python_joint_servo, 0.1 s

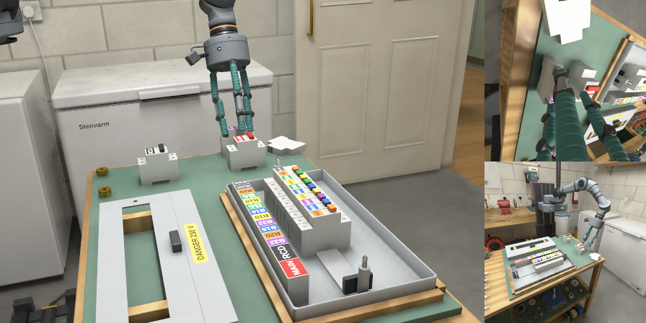R joints -14 -1 64 69 -47 67 -46, 666 34 85, 0 -42 -91, 87 -45 21, 52. Torso joints 873. Base. Camera 438 -927 428, 22 89 -40, 97 -25 -5
arm.servo_j([-0.241, -0.020, 1.112, 1.206, -0.825, 1.174, -0.798])
arm.gripper.move(0.052)
torso.move(0.873)
base.move(0.000, 0.000, 0.000)

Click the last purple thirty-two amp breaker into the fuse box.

arm.servo_j([-0.237, -0.021, 1.053, 1.234, -0.828, 1.204, -0.826])
arm.gripper.move(0.043)
